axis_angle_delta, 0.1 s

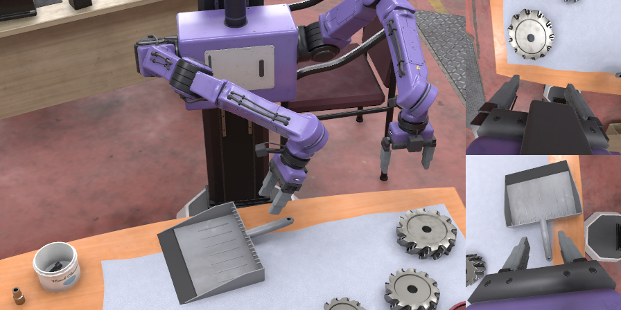R 562 22 876, 10 -44 -89, -98 -20 -1, 58. L 541 362 931, 0 0 -100, 0 -100 0, 94. Camera 1715 -152 2031, -76 6 -65, 11 99 -4

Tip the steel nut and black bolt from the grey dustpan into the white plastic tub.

done
